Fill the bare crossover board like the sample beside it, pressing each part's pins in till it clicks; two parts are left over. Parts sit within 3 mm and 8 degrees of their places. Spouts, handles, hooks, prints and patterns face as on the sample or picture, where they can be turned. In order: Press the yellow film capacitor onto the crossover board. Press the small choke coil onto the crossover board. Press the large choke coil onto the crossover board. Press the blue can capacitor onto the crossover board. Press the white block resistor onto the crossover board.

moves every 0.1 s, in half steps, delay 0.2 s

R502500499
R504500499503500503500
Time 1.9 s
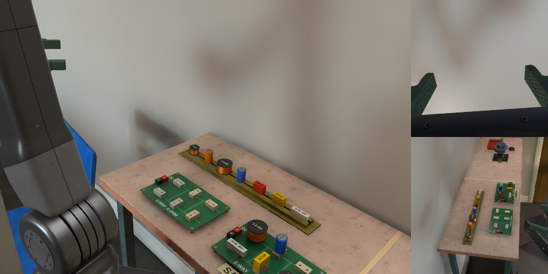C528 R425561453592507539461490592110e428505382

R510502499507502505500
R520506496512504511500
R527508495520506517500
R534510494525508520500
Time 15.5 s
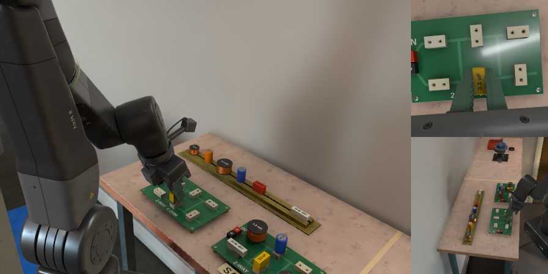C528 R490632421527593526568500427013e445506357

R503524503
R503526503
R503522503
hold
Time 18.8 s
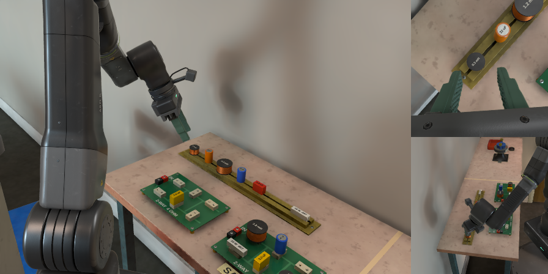C528 R493623478544590499498500400043e450513408

R502500499
hold
hold
hold
hold
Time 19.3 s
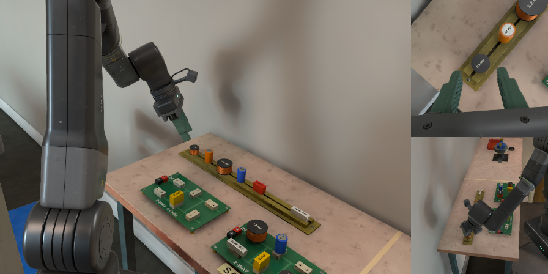C528 R494624479544590499496500400043e451514411

R499498496
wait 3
R503508497
R509518498
R516532497
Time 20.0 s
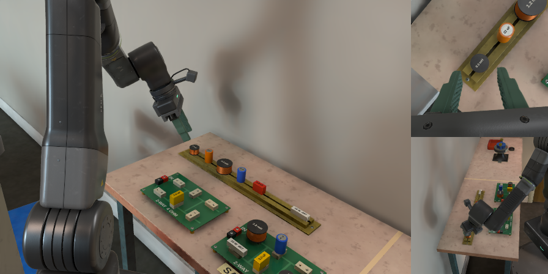C528 R494624479544590499496500400043e451514411

R520540499
R520538499500500500500
R516530497500500500460
R510520496500500500460
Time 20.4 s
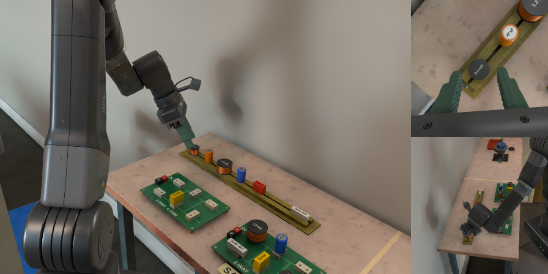C528 R498632479544590498496500400043e453517416

R506512498500500500460
hold
R502500499500500500468
R499498498
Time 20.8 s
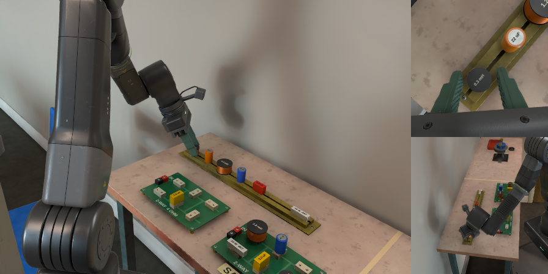C528 R500636478544590498496500400028e454518419

R499498498
hold
hold
R500486497
R500474494
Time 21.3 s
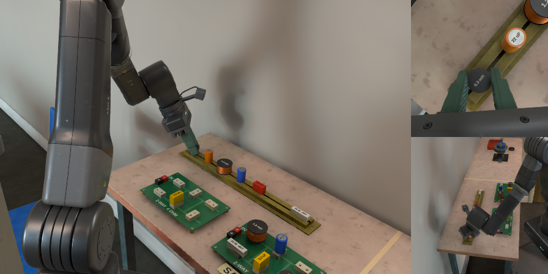C528 R500636478544590498496500400027e454518419

R499468472500492500500
R498470449500484500500
R499476440500474500500
R501484443500466500500
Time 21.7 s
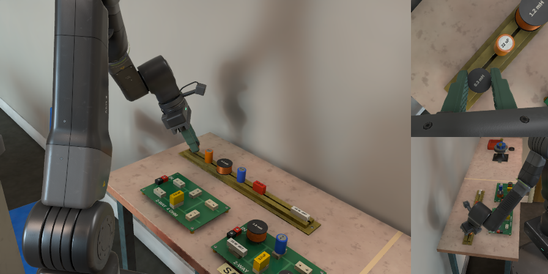C528 R500630473544590501502500400027e453514410

R501490446500464500500
R500492448500464500500
R500494448500464500500
R498496449500464500500
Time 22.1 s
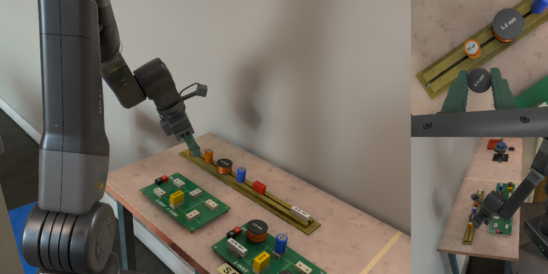C528 R500628461542590513529500404027e453509395

R498496449500464500500
R500496448500464500500
R500496448500464500500
R498496449500464500500
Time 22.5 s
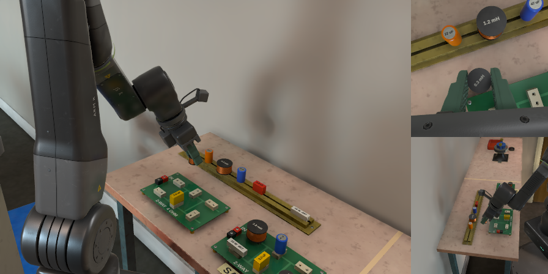C528 R500627449537590524554500416027e452506381

R498496449498464501500
R499498450498464501500
R500498455499468498500
R499498459499470498500
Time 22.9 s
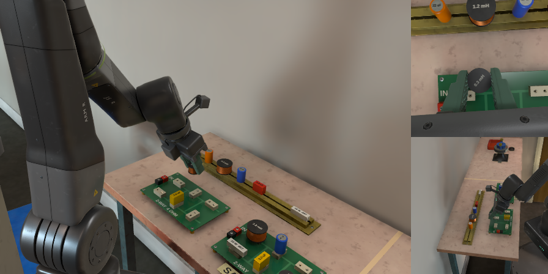C528 R500626440530590532573501431027e449505371

R499500462499472498500
R498500464500474500500
R498500464498474501500
R500500463497472500500
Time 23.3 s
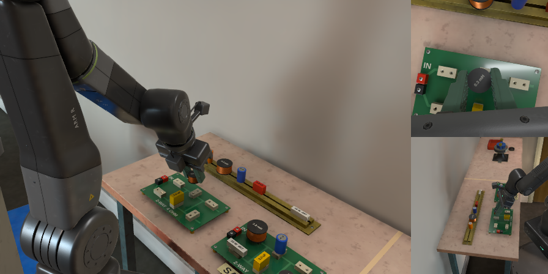C528 R500626430523590538586500449027e445506362

R499500462499472498500
R499502462500472500500
R499502459498468501500
R499504456497466500500
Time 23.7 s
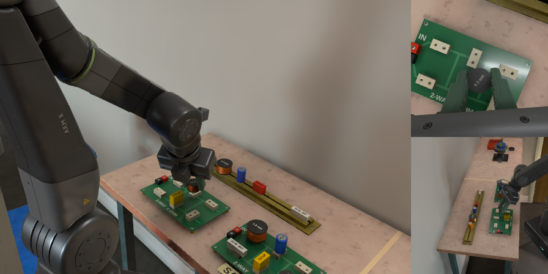C528 R499626422514590542595500467027e441506358

R499504459499470498500
R498506467500474500500
R499506480500482500500
R499506490500492500500
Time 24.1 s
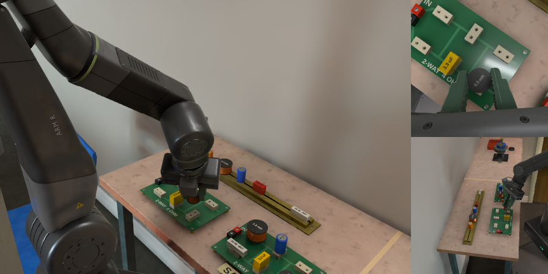C528 R499627412503590544600500492027e439506361

R499504496500496500500
hold
hold
hold
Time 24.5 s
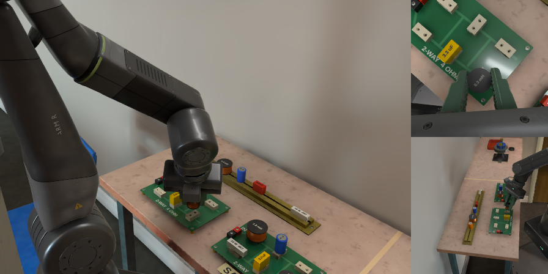C528 R499628411501590544600500496027e440506363

hold
R501500502
R500500503
R500500503
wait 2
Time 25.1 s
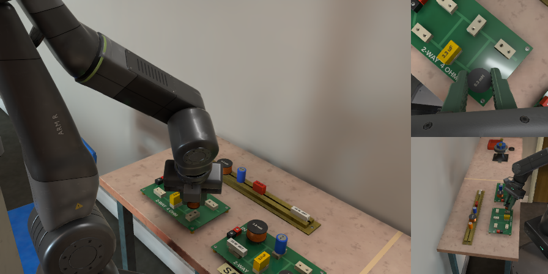C528 R499628411501590544600500496027e440506363

R498508501
R497516500499500498500
R497518500
R500518500
R500518500
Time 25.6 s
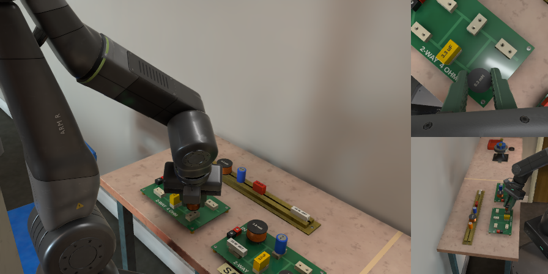C528 R499630411502590544600500496027e442506364

R498518501
R500520503
R501522504
R500526506
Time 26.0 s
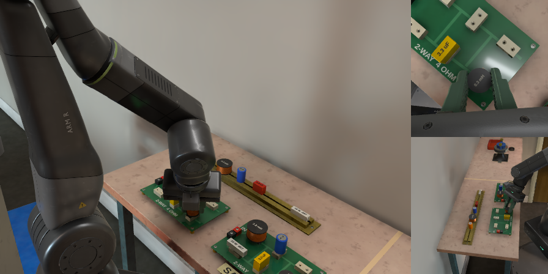C528 R499634411502590544600500496027e446505367

R499530508497500500500
R499532508
hold
R503502503500500500500
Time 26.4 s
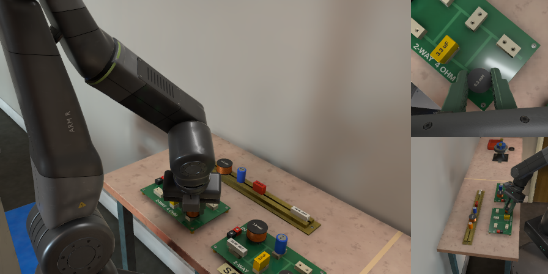C528 R499634411502590544600500496027e447505368

hold
hold
hold
hold
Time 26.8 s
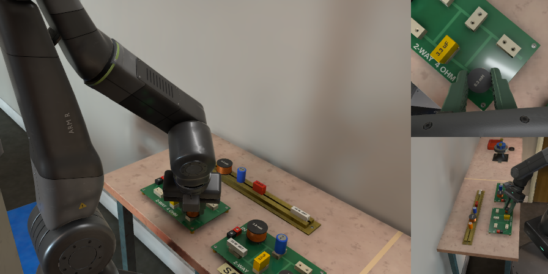C528 R499634411502590544600500496027e446506367

R503500503
R501498502
hold
R500496500
R500494500
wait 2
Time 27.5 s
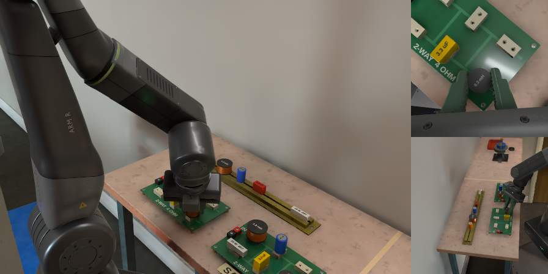C528 R499634411502590544600500496027e446506367

R500494500500500500516
hold
hold
hold
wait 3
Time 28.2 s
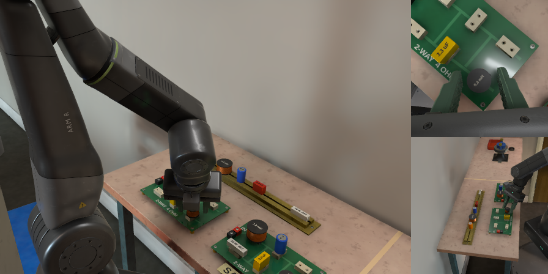C528 R499633411502590544600500496043e446505366

hold
R500486503
R504472510500502500509
R508462530500512500500
R516460552500524500500
R520468562500532500500
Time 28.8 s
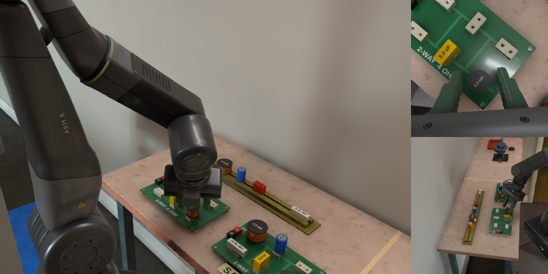C528 R500629413503590544600500494043e441506363

R522478565500534500500
R522486565500536500500
R522490565500536500500
R522492565503536500500
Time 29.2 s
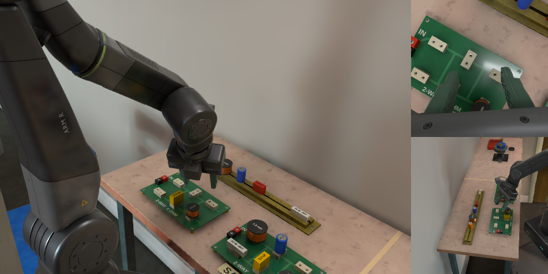C528 R504623426513590542596500471052e444506362

R524494564503536500500
R526498564500536500500
R525502566500536500500
R524508558503534500500
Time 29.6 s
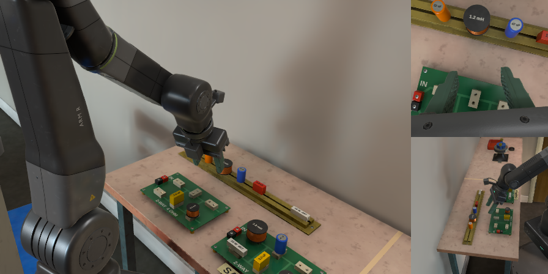C528 R509622441523590537585500447052e450505372

R524510546503530500500
R516508528502520499500
R509504513500510500500
R503502503
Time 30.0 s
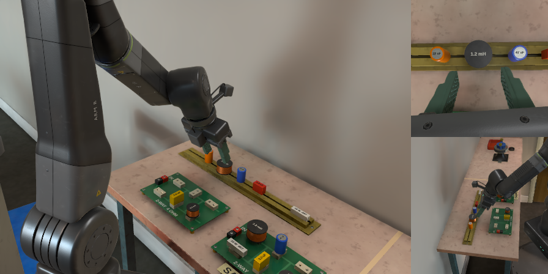C528 R514623453531590531570500429052e455507384

hold
hold
hold
hold
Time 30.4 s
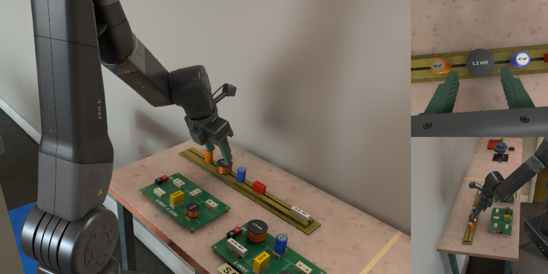C528 R515624454532590530568500427052e456507385

hold
R500498497
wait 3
R503508503
R505520506
